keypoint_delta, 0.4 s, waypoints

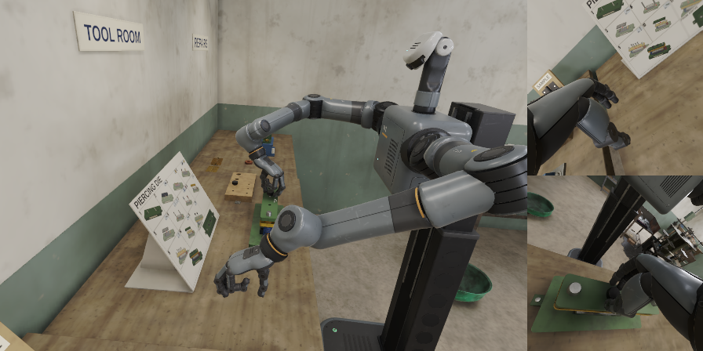R 58 488 1044, -3 100 1, 90 3 -44, 29, tips 17 24 124, 26 69 125, 6 70 125, -13 40 67. L -15 520 560, 0 100 0, 100 0 -6, 65, tips 17 -6 123, 27 -87 125, 6 -87 125, -13 -40 66. Base. Camera 633, 2 38 92, 100 -6 0

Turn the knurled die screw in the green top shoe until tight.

R499500501508501499494500502t500503500i500496500m500497499r500500499 L500500500t500500500i500500500m500499499r500500500 B500500500
